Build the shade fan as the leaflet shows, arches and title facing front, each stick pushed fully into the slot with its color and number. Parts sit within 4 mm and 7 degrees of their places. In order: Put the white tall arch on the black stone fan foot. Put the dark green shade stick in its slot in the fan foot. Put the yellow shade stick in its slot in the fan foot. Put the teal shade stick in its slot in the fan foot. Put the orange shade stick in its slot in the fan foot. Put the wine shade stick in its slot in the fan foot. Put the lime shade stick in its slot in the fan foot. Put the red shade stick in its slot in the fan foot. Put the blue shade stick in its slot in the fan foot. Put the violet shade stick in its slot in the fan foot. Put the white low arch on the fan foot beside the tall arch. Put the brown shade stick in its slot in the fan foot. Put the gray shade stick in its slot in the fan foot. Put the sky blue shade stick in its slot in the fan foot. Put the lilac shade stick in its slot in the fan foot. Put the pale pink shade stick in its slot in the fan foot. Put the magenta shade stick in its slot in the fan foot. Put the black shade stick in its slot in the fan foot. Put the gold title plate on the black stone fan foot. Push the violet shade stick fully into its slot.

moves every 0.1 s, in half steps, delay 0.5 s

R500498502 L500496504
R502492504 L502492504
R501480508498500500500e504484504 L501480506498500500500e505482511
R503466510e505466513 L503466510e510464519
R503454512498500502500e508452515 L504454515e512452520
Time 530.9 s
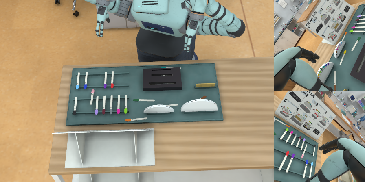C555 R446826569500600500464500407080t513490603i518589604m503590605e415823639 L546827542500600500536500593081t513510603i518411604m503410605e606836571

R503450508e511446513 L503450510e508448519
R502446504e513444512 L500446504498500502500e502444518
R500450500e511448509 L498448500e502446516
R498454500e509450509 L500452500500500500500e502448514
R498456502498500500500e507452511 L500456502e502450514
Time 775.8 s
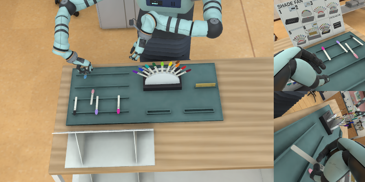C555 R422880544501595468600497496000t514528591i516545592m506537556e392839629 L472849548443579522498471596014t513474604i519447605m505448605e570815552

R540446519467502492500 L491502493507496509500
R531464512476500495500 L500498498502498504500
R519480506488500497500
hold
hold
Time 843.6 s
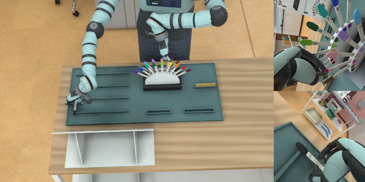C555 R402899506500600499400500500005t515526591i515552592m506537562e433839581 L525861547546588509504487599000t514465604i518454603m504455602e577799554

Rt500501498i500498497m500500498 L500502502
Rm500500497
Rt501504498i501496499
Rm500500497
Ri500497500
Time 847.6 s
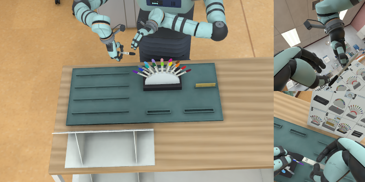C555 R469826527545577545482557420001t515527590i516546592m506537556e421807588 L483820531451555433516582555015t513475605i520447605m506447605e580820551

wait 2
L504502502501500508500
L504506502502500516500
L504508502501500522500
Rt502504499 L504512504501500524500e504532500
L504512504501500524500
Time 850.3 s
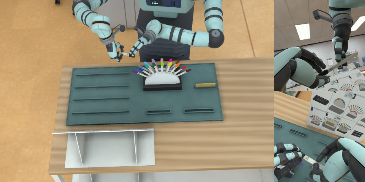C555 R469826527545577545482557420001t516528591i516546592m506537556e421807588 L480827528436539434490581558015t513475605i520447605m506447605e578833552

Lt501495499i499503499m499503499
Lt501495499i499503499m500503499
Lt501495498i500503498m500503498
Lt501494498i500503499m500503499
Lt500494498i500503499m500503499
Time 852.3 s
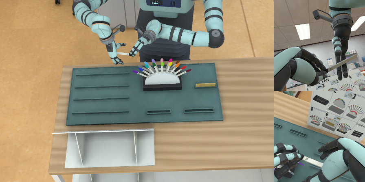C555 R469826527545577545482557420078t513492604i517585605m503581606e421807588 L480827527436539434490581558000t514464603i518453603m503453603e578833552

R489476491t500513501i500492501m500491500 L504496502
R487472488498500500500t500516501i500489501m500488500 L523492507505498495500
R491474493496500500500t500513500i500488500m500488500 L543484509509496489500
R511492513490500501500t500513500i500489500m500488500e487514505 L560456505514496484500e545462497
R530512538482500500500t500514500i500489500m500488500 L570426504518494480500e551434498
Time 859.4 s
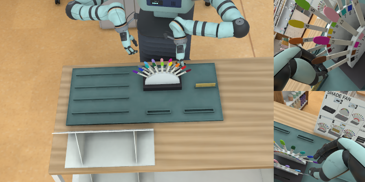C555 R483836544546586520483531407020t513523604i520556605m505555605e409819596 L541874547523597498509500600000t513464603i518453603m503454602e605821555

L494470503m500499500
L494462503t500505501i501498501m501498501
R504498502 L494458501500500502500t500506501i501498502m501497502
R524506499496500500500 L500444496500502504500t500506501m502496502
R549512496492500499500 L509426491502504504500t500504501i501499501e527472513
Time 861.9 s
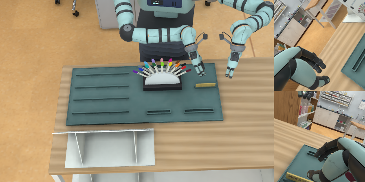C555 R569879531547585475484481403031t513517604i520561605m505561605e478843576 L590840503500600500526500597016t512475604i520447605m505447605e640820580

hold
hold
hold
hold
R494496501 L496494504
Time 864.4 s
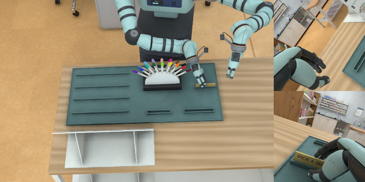C555 R569894531547582469484473405024t513523604i519560606m504560606e480852579 L589840503500600500526500597016t512475604i520447605m505447605e640820580

Rt501505499i500498500m500498500
Rt501505499i499498500m500498500
Rt501504499i499498500m500498500
Rt501505499i500498500m500498500
Rt501504499i500498500m500497500
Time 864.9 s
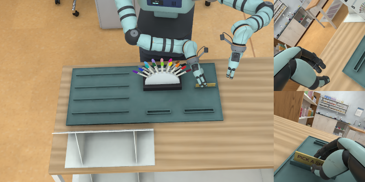C555 R569894531547582469484473405012t514532602i519557606m503557606e480852579 L589840503500600500526500597016t512475604i520447605m505447605e640820580

Rt501504499i500498500
Rt501505499i500498500m500497500
Rt500504499i500497500
Rt499504499m500497499
Rt499504498
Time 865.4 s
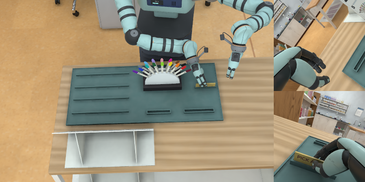C555 R569894531547582469484473405003t515539600i518554606m503554606e480852579 L589840503500600500526500597016t512475604i520447605m505447605e640820580

R500496504i499497499
R500488504e503488494
R500476504
R498470502
R496466502
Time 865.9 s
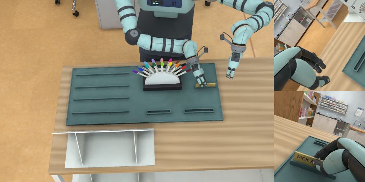C555 R569894531547582469484473405000t515541600i518553607m503553607e480852579 L589840503500600500526500597016t512475604i520447605m505447605e640820580

R493450505498500500500
R489430507496498502500e485470488
R483410510496498502500e478458483
R476392513496498500500e472454483
R470384517494498499500e468454484
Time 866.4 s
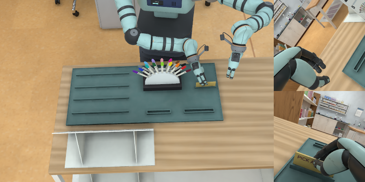C555 R569890531547582469484473405000t515542600i518553607m503553607e479849578 L589840503500600500526500597016t512475604i520447605m505447605e640820580

R466384518494498499500e467450488
R461384522494498501500e467448490
R457386525494498501500e465448492
R446394528e456452495
R438400531496498500500e448452498
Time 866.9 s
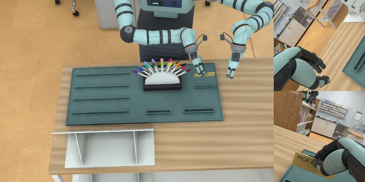C555 R564864533548581466485469406000t515542599i518554607m503553606e472838574 L589840503500600500526500597016t512475604i520447605m505447605e640820580

R423422539494498499500
R408452546494498501500
R406500545496498502500
R412550544496498502500
R425582538496500502500
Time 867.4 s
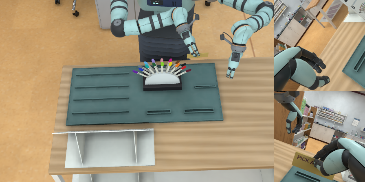C555 R553837539548579463487465407000t515542599i518554607m503553606e460824572 L589840503500600500526500597016t512475604i520447605m505447605e640820580

R440598529496500500500e431574538
R451608524496498500500e436576547
R459612523496498502500e444574550
R463612520496498502500e452566551
R470610517496498500500e460556550
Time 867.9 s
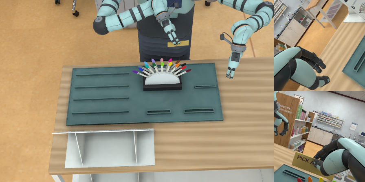C555 R527839551549577459489459410000t515542599i518554607m503553606e437832577 L589840503500600500526500597016t512475604i520447605m505447605e640820580

R476598513e471544541
R485580510498498502500e482534532
R491560507e491524521
R496540504e497514512
R498518502e500508504
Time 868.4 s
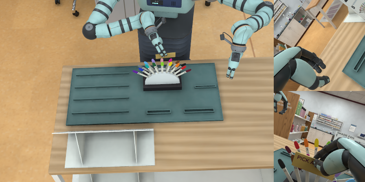C555 R517867556550575457491455411000t515542599i518554607m503553606e422851591 L589840503500600500526500597016t512475604i520447605m505447605e640820580

Re500502500
R498498502498500500500
hold
R500496502
hold
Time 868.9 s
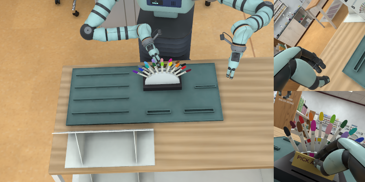C555 R514885557550575456492454412000t515542599i518554607m503553606e420857596 L589840503500600500526500597016t512475604i520447605m505447605e640820580

R500498504494502497500
R500500504488504497500
R498502504486504498500
R498502504486504498500
R499502506486506498500e509518505
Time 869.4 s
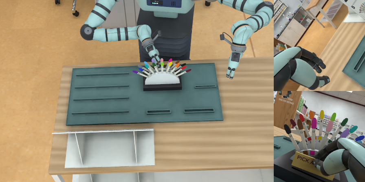C555 R514885557550574455492452412000t515542599i518554607m503553606e420858596 L589840503500600500526500597016t512475604i520447605m505447605e640820580

R501502506484506498500
R500502504484504498500
R500504504488504499500
R500502504492502497500
R498502504
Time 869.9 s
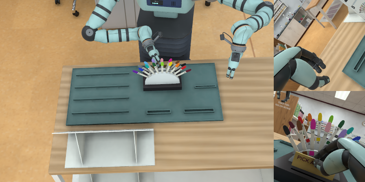C555 R514886558549567444487442420000t515542599i518554607m503553606e422863599 L589840503500600500526500597016t512475604i520447605m505447605e640820580

R498504504
R498504502
R498500504
R495498505
R495500505
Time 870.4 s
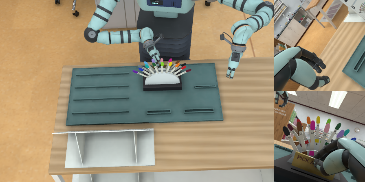C555 R514887558548561437484436425000t515542599i518554607m503553606e423867601 L589840503500600500526500597016t512475604i520447605m505447605e640820580

R497500506
R498500502506502503500
R498500498512502503500
R498500498510500501500
hold
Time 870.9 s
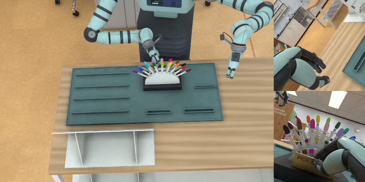C555 R514888558548561437484436425000t515542599i518554607m503553606e422867602 L589840503500600500526500597016t512475604i520447605m505447605e640820580

hold
R498490500e501490492
R498482502
R500486502
hold
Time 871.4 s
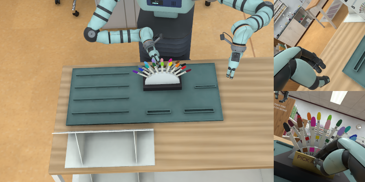C555 R514889558547565441485440421000t516543599i518554607m503553607e422867601 L589840503500600500526500597016t512475604i520447605m505447605e640820580

hold
hold
R500498502496500500500
R500498502494498497500
R500498502493496495500
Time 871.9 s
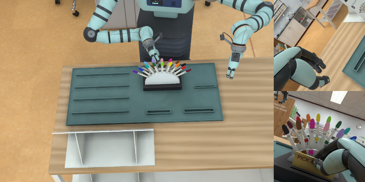C555 R514887558547566441485440421000t515543599i518554607m503553606e422866600 L589840503500600500526500597016t512475604i520447605m505447605e640820580

R500500502493498495500
hold
R500500502
R500500502
R498500504
R498502504
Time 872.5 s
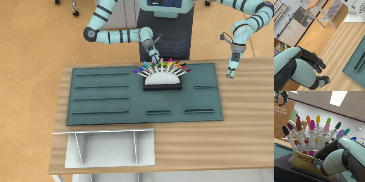C555 R514887558550561439484437424000t515543599i518554607m503553606e422866601 L589840503500600500526500597016t512475604i520447605m505447605e640820580

R498502504
R498500504
R497500506
R495500505
hold
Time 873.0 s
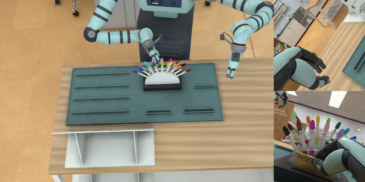C555 R514888558550561438484437424000t515543599i518554607m503553606e422867601 L589840503500600500526500597016t512475604i520447605m505447605e640820580

R498500502506500501500
R500502498512500503500
R498500498510500501500
R498496500504500500500
Re501492494
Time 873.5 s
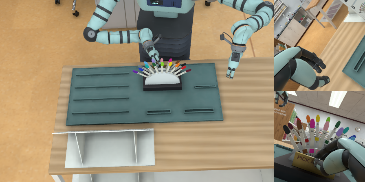C555 R514888558550561438484437424000t515543599i518554607m503553606e422867602 L589840503500600500526500597016t512475604i520447605m505447605e640820580

hold
R500498504
R500498502502500500500
R500498498510500501500
R500500496516500502500
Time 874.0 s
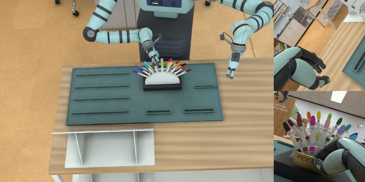C555 R514889558549565442485441420000t515543599i518554607m503553606e422866601 L589840503500600500526500597016t512475604i520447605m505447605e640820580

R500504498516500502500
R498504500512500501500
R498502500508500501500
R498502500506500501500
hold
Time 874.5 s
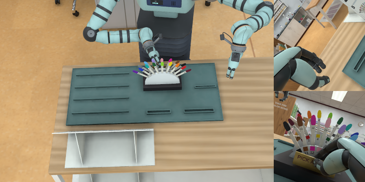C555 R514890557548570447485447417000t515543599i518554607m503553606e422865600 L589840503500600500526500597016t512475604i520447605m505447605e640820580

hold
Rt500502499i500497499
Rt500501500i500499500m500499500
Rt500499500i500501500m500501500
Rt500498500i500501500m500502500
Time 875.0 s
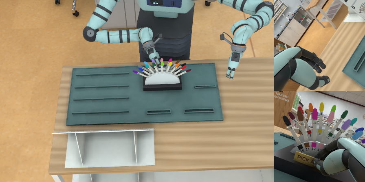C555 R514891557548574453486453413000t515543599i518554607m503553606e422864599 L589840503500600500526500597016t512475604i520447605m505447605e640820580

Ri500502500m500502500
Rt500497501i499502500m500503500
Rt499491502i500505499m500505499
Rt498484504i501505499m501505499
Rt498483504i502503499m502504499
Rt498487503
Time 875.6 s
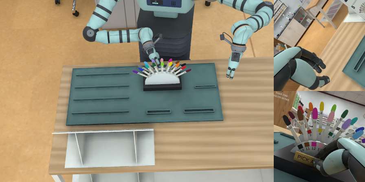C555 R514891557548574453486453413001t516542599i518556607m503554607e422864600 L589840503500600500526500597016t512475604i520447605m505447605e640820580

Rt499489502
Rt499494501i501499500m501500500
R498496504
R493486509e494492497
R486478514e488488499
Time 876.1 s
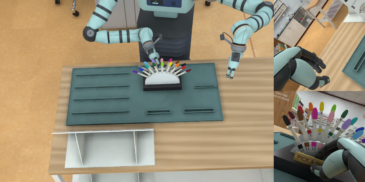C555 R514891557548574453486453413024t513524604i519561606m505560605e422864600 L589840503500600500526500597016t512475604i520447605m505447605e640820580

R484474516e485488504
R482472516e483486506
R474470513e475478509
R465468506e466466512
R449470488e454448515
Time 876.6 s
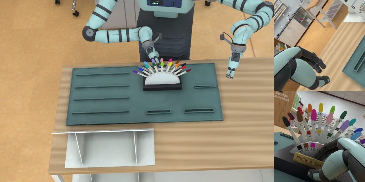C555 R512889558548574453486453413028t513520604i520560606m505560605e420863600 L589840503500600500526500597016t512475604i520447605m505447605e640820580

R441476473e448436518
R449482474e460444517
R462484483e472458515
R481490494e487480509
R494496499e498494502
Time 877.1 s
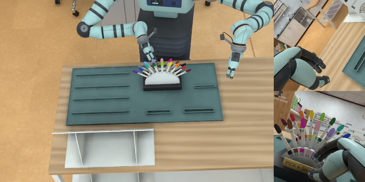C555 R504881559548574453486453413028t513520604i520560606m505560605e412855603 L589840503500600500526500597016t512475604i520447605m505447605e640820580

hold
hold
hold
hold
hold
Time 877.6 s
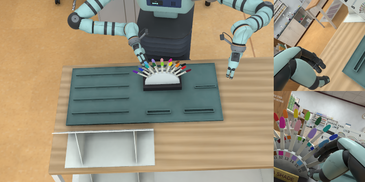C555 R495879555548574453486453413028t513520604i520560606m505560605e405845606 L589840503500600500526500597016t512475604i520447605m505447605e640820580

R502498502
hold
R500498502
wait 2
R486514514
R471532525
R450540528497500506500
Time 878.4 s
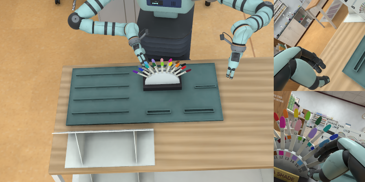C555 R496879555548574453486453413028t513520604i520560606m505560605e405846606 L589840503500600500526500597016t512475604i520447605m505447605e640820580

R429538526495500511500e463474554
R409516503494498515500
R398484476494496519500
R402458460494498519500
R411440451494498517500
R421436451494498517500e490420531
